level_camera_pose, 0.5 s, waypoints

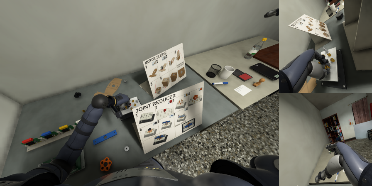R 441 69 372, -1 40 92, 94 -31 14, 96, tips 15 -12 123, 21 106 124, 4 106 125, -13 107 122, -28 104 102. L -87 571 334, 7 100 7, -66 10 -74, 5, tips 15 -34 124, 24 -51 125, 7 -55 125, -10 -43 56, -22 -42 51. Base. Camera 654, 0 79 62, 100 0 0
R610517343499540592594469514096t500500500i500500500m500500500r500500500l500500500 L478643333507600507434510426005t500500500i500500500m500500500r500500500l500500500 B500500500

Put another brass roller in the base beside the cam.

L478645333507600507434510426000t500490497i499504498m499507497
